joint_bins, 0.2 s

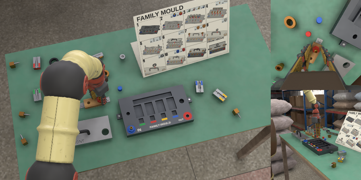R joints 39 29 35 88 0 27 41, 465 -353 39, 0 0 -100, -99 -15 0, 37. Torso joints 284. Base. Camera -99 -149 1433, 33 -23 -91, -56 -83 1

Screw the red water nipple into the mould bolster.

128 128 128 128 128 128 128 28 128 128 128 128
